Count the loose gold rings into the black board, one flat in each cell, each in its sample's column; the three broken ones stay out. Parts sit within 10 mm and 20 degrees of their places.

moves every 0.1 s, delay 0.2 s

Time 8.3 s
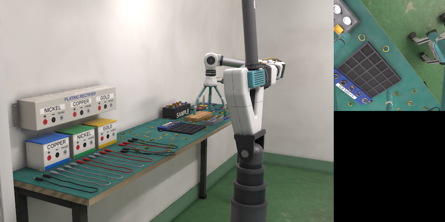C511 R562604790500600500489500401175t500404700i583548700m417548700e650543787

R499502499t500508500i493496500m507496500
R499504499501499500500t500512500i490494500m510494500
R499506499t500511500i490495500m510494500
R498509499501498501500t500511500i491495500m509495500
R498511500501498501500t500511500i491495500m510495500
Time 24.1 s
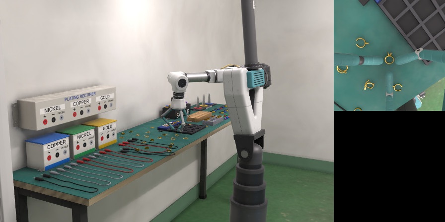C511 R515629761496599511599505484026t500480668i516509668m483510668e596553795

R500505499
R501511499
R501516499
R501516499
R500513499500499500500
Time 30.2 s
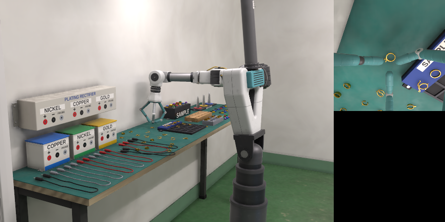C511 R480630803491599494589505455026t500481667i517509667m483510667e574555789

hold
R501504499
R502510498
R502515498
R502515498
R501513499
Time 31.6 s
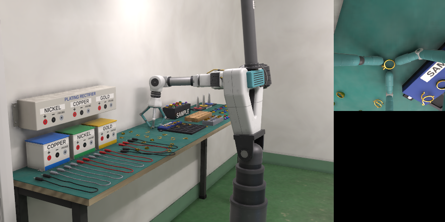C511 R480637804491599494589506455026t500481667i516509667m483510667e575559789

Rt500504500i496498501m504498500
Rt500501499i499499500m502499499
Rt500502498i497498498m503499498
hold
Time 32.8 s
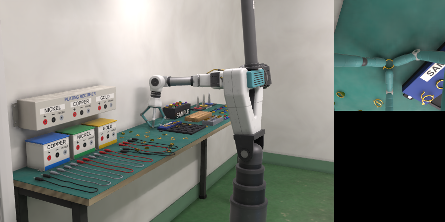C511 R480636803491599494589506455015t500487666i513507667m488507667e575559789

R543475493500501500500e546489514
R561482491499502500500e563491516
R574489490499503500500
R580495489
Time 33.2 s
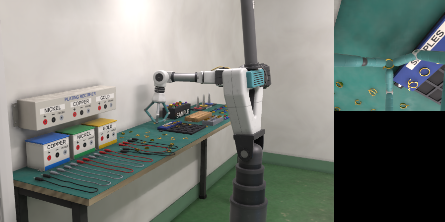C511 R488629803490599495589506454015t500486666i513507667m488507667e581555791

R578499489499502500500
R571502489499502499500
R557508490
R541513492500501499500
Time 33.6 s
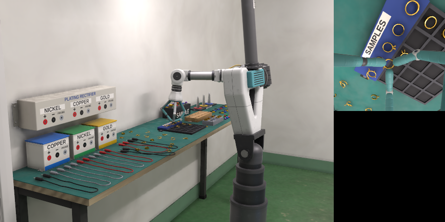C511 R513628800489599495587507452015t500486666i513507667m488507667e606553795

R524516495
R511515497t500502499i497499499m503498498
R504510499t500501500i499500500m501499500
Rt500499500i501500500m499500500
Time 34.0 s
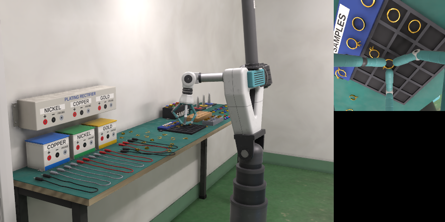C511 R526632798490599495587506451015t500486666i513507667m488507667e621553795

Rt500498500i501501500m499501500
Rt500497500i502501500m498501500
Rt500497500i503502500m496502500
Rt500497500i503502500m497502500
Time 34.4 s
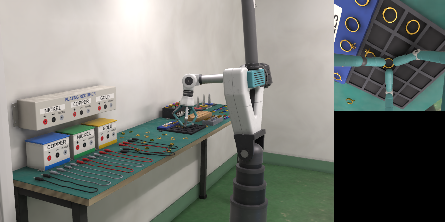C511 R526634798490599495587506451017t500485667i513507667m487508667e622554794

hold
Ri502501500
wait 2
R498491496i500500501
R494485490
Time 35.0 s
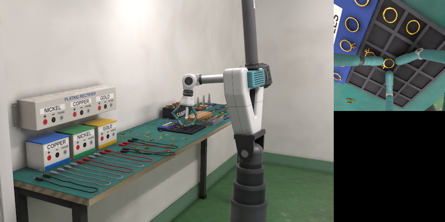C511 R526634798490599495587506451025t500482667i517510667m484510668e622554794

R483482475
R472485459501500499500e470498503
R461490444501500498500t500499501
R456494436502500497500
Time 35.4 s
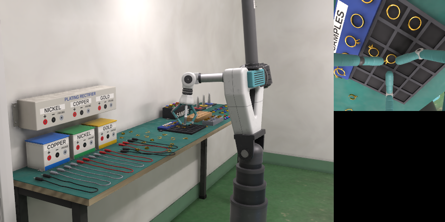C511 R525631796490599495587506451025t500482667i517510667m484510668e621553795

R453497431502500496500
R452498430502500496500
R451498430502500496500e428504490
R452498430502500496500e427502485
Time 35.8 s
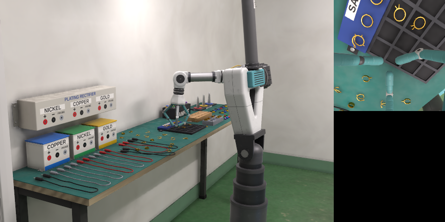C511 R512629778493600496587504451026t500481668i517510667m484510668e605554795

R454498432502500497500
R456499435502500497500
R461499443
R467500451
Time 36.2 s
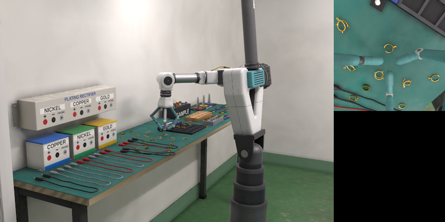C511 R497629756498600498587501451026t500481668i517510667m484510668e580555791

R476500463501500499500
R483500473
R490499484
hold
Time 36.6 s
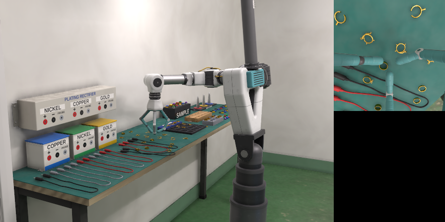C511 R486629741499600500587500451026t500481668i517510667m484510668e563556783

hold
R500499498
hold
hold
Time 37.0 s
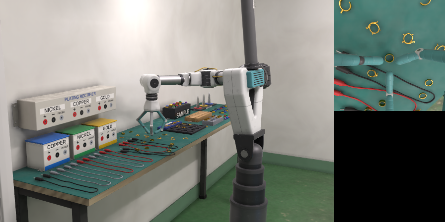C511 R483629735500600500587500451026t500481668i517510667m484510668e559556781

hold
R501505499
R501511499
R501516499
R501516499
R500513499
R500509499
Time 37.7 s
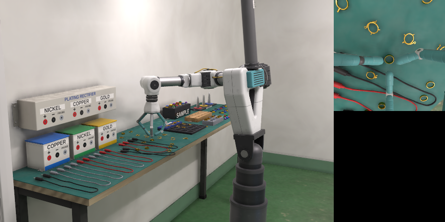C511 R483632735500600500587500451026t500481668i517510667m484510668e559557781

R500506499
R500504499
hold
hold
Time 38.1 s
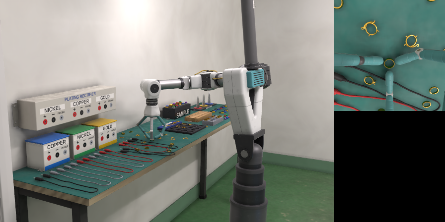C511 R483636736500600500587500451026t500481668i517510667m484510668e559559781

hold
Rt500505500i496498500m504497500
hold
Rt500505500i496498500m504497500
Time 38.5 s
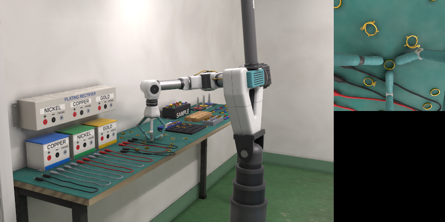C511 R483636736500600500587500451026t500481668i517509667m484510668e559560781

Rt500501499i499499499m501500499
Rt500503498i497498498m503498498
hold
Ri496498499m504498499
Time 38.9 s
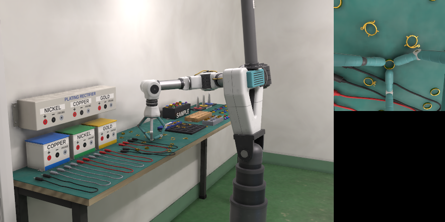C511 R483636736500600500587500451018t500485668i514508668m487507668e559560781

hold
hold
R501493500t500502499
R503486503500501500500
R509480515500503500500
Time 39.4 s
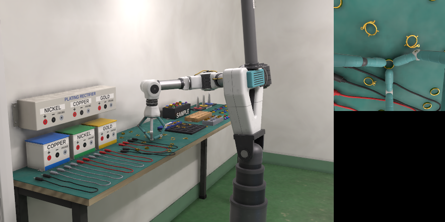C511 R483636736500600500587500451015t500487666i513507667m488507667e559560781

R517478529500506500500
R527482548500510500500
R535487562500513500500
R539493572500517500500
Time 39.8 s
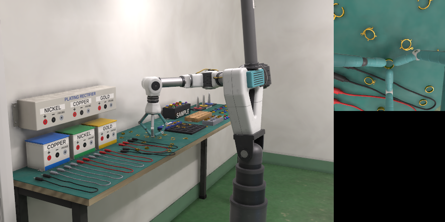C511 R485632739500600500586500449015t500487666i513507667m488507667e563557783

R542496575500520500500e562493522
R542498577500522499500
R542499577500523499500
R542499577500522499500
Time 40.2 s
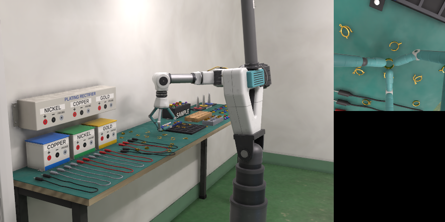C511 R496629761500600500576500435015t500487666i513507667m488507667e580555791

R542499576501522500500
R541500574501520500500
R538502569501517500500
R532506558501513500500
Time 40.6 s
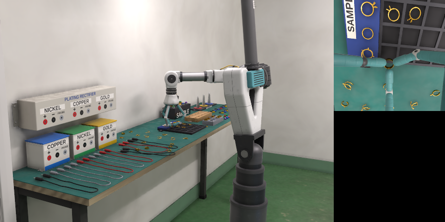C511 R509629786500600499558499418015t500487666i513507667m488507667e598554795

R526509546501509500500
R517512529
R510513515t500501500i497499498m503499498
R503510505500501500500i499499499m501500499
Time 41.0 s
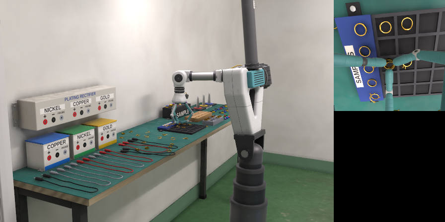C511 R520631806500600500543500410015t500487666i513507667m488507667e609553795

Rt500499500i501500500m499500500
Ri502501500m498501500
Rt500497500m498501500
Rt500496500i503502500m497501500
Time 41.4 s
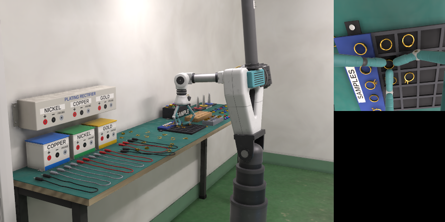C511 R523634811500600500541500409016t500487666i513507667m487507667e611555795

Rt500496500m497501500
Ri503502501
Rt500498501m498502501
hold
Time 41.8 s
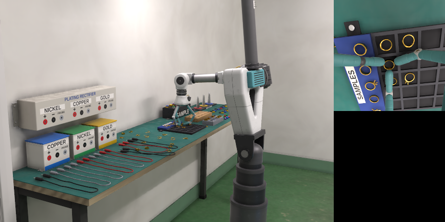C511 R523635811500600500541500409022t500483666i515509667m485508667e611555795

Rm499501501
Rm499501501
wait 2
R500491494500499500500t500499501
R498484487500498500500e498492501
R494481466501494499500
R490484445501489498500t500498501i501501500m498501500
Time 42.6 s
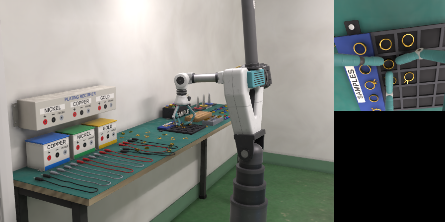C511 R523634810500600500542500409026t500482667i517510668m483510668e611555795

R486490425502483498500
R485494415502479497500t500498501
R484496410501477497500t500499500
R484497410501476496500
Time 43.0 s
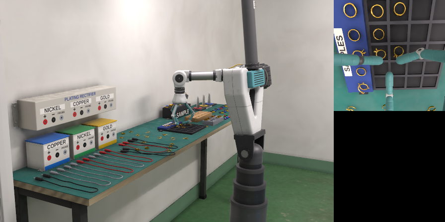C511 R519629793501600501553500415029t500480668i518511668m481511668e608552796

R484498411501476496500
R485499414501477496500e450503492
R487499423500481497500
R489500434500486497500
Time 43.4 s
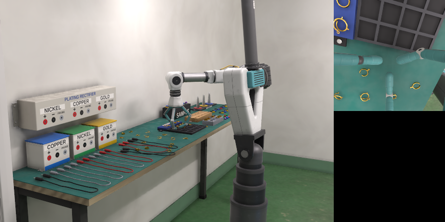C511 R514629765504600504573499432030t500479668i518511668m481511668e596554795

R492502449500491498500
R494502463500494499500
R497502478
hold
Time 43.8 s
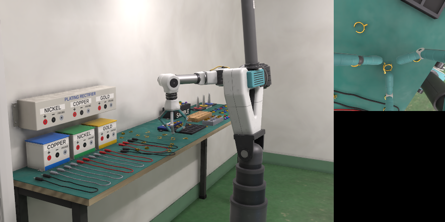C511 R511629745507600506583498444030t500479668i518511668m481511668e581555791

hold
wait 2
R500504499
R500510499
R500515499
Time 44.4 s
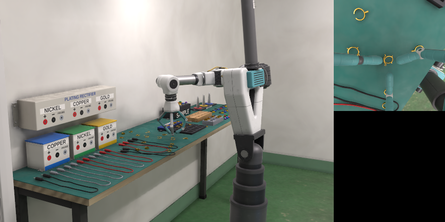C511 R510630741507600505584497446030t500479668i518511668m481511668e577556790

R500516499
R500513498
R501510498
R500506498
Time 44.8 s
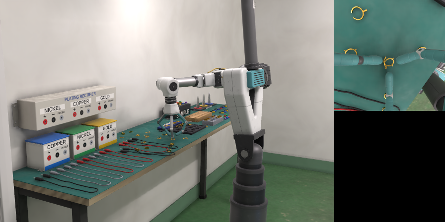C511 R510634741507600505584497446030t500479668i518511668m481511668e577557790

R500504499
hold
hold
Rt500503500i497498500m503498500
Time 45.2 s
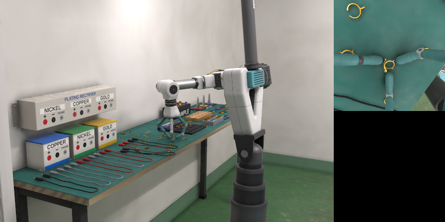C511 R510637741507600505584497446030t500479668i518511668m481511668e577559789

Rt500505500i496497500m505497500
Ri496497500
Rt500504501i495497500m504497500
Rt500501500i498499499m501499499
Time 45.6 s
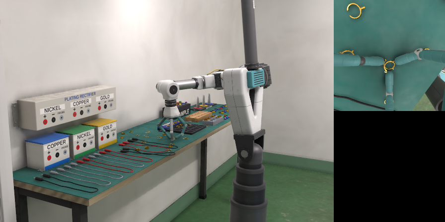C511 R510637741507600505584497446022t500483667i515509668m485509668e577559789

Rt500503499i496498498m504498498
hold
hold
Rt500503499i498498499m503497499
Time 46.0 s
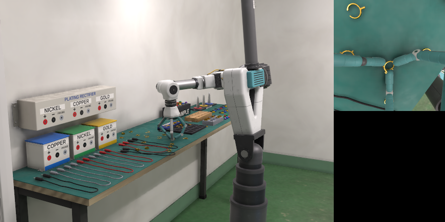C511 R510637741507600505584497446016t500485667i512507667m487508667e577559789

hold
hold
R500493499
R500486502500498500500m502498499
R500479515499492500500t500502499i499499500
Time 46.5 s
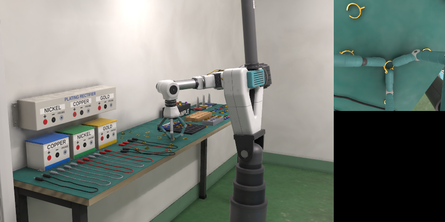C511 R510637741507600505584497446016t500486667i512507667m488507667e577559789

R500476530499483500500
R500480546499471500500
R500486556500460501500
R499492560500453501500
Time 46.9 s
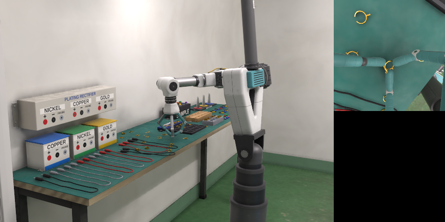C511 R510632745506600505587497452016t500486667i512507667m488507667e579556790

R499496560500450501500e532490508
R499499560501450501500t500503499i498498499
R499501560502452501500t500503498m503497498
R500505555502460500500
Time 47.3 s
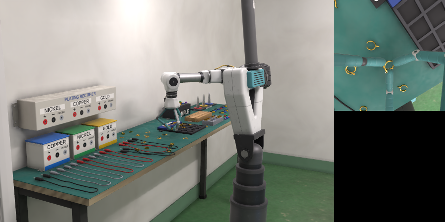C511 R510629763503600506600497496016t500486667i512507667m488507667e589553793

R500509547502469500500
R500512531501481500500
R500513516t500502499i499498499m502498499
R500509505t500501500i500499500m501499500
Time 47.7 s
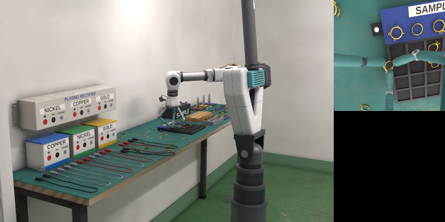C511 R509630782499600508591498541015t500486666i512507667m488507667e596551795

Rt500499500i501500500m499500500
Ri501501500m499501500
Rt500498500i502501500m498501500
Rt500497500i503502500m497502500
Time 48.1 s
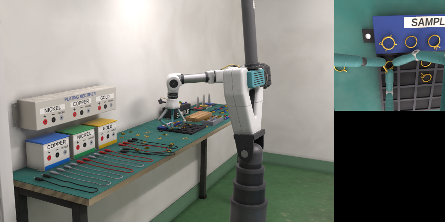C511 R509634786498600508587498549016t500485667i512507667m488507668e598553795

Rt500494500i506503500m494503500
Ri506503500m493504500
Rt500495501m494503500
Rm496502500
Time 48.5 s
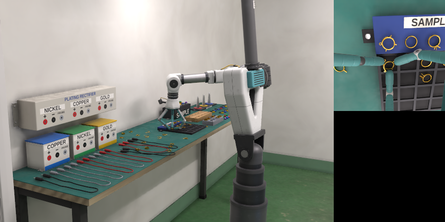C511 R509634786498600508587498549023t500482666i515509667m484509667e598553795

Rt500497502m497501501
Rm500500501
Rm502499501
Rm503499500
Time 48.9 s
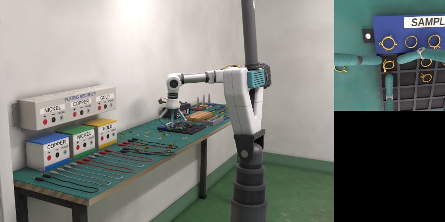C511 R509634786498600508587498549034t500478667i520511668m478513668e598553795

hold
Rm502499499
hold
R500495497m503498499
R500488493
R499483478
R499483457499500499500t500501500m500500499
R499487436498500499500t500502498i498499499m501499499
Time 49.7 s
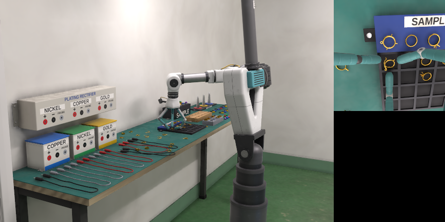C511 R509632785498600508587498549032t500476668i520511668m481511667e598552795

R499493421497500499500t500505497i496498498m504498498e478500497
R500496414496500499500t500502499i499500499m501500500
R500498411496500499500t500503499i497498499m503499499
R500498412496500499500t500499502i501500502m498501502
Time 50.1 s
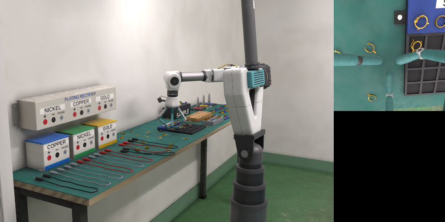C511 R508629770499600507587498549028t500479666i518510667m483510666e593552794

R500499414496500499500i501500501
R500499421t500499501
R500500430497500500500
R500501444
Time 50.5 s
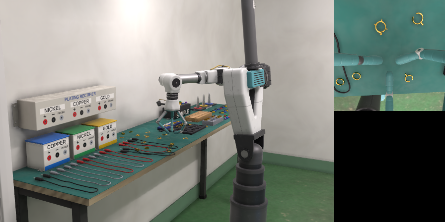C511 R508629738499600502587499549028t500479668i518510667m483510668e581553791

R500502458498500500500
R501502472
hold
R501500493
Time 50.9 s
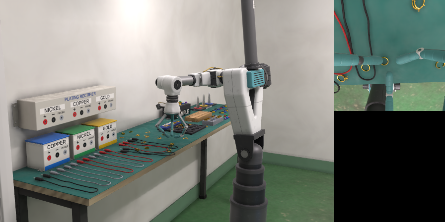C511 R508629721499600500587500549028t500480667i518510667m482510668e569556786

hold
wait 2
R500505499
R500511499
R500516499
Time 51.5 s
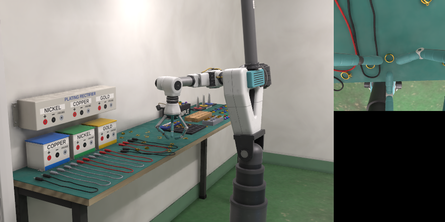C511 R509630718500600500587500549028t500480667i518510667m482510668e567557785

R500516499e502505500
R501513499
R501510499
R500506499
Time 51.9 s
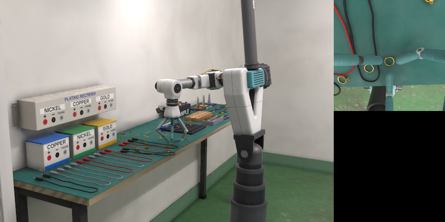C511 R508634718500600500587500549028t500480667i518510667m482510668e567559785

R500504499
R500502499
hold
hold
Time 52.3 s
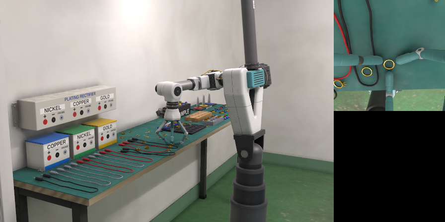C511 R508637718500600500587500549028t500480667i518510667m482510668e567559785

Rt500503500i498499500m503498500
Rt500505500i496498500m504497500
Ri496498500m505497499
Rt500505501i496498501m505498500
